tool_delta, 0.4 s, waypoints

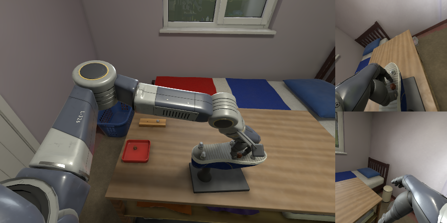R 565 262 -20, 15 79 60, 87 -39 30, 96, tips 15 -12 123, 21 106 124, 4 106 125, -13 107 122, -28 104 102. L 239 443 316, 0 100 0, -94 0 -34, 14, tips 15 -27 124, 15 -67 125, 7 -44 72, -10 -40 66, -22 -40 59. Base. Head 22 39. Camera 636, 0 63 78, 100 0 0

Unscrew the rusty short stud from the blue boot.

R500500500500500500500 L500499499500500573499t500500500i500500500m499500501r500500500l501501501 B500500500
